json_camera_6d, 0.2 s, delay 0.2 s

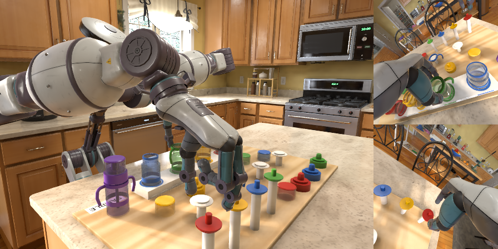R 40 115 422, 1 98 21, 74 14 -66, 37, tips 22 16 153, 22 92 155, 8 55 93. L -23 68 848, 0 98 22, -83 -12 55, 54, tips 21 -19 153, 34 -94 154, 9 -93 154. Base. Camera 373, 0 -98 -21
{"right": {"position": [0.040, 0.115, 0.422], "rotation": [0.671, -0.158, 0.724, 0.741, 0.136, -0.657], "gripper": 0.037, "thumb": [0.022, 0.016, 0.153], "index": [0.022, 0.092, 0.155], "middle": [0.008, 0.055, 0.093]}, "left": {"position": [-0.023, 0.068, 0.848], "rotation": [-0.563, 0.180, -0.806, -0.826, -0.122, 0.550], "gripper": 0.054, "thumb": [0.021, -0.019, 0.153], "index": [0.034, -0.094, 0.154], "middle": [0.009, -0.093, 0.154]}, "base": [0.000, 0.000, 0.000]}

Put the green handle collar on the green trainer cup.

{"right": {"position": [0.040, 0.115, 0.422], "rotation": [0.671, -0.158, 0.724, 0.741, 0.136, -0.657], "gripper": 0.020, "thumb": [0.021, 0.027, 0.153], "index": [0.023, 0.084, 0.155], "middle": [0.008, 0.054, 0.093]}, "left": {"position": [-0.023, 0.077, 0.850], "rotation": [-0.563, 0.180, -0.807, -0.826, -0.122, 0.550], "gripper": 0.039, "thumb": [0.022, -0.037, 0.151], "index": [0.033, -0.085, 0.153], "middle": [0.009, -0.085, 0.152]}, "base": [0.000, 0.000, 0.000]}
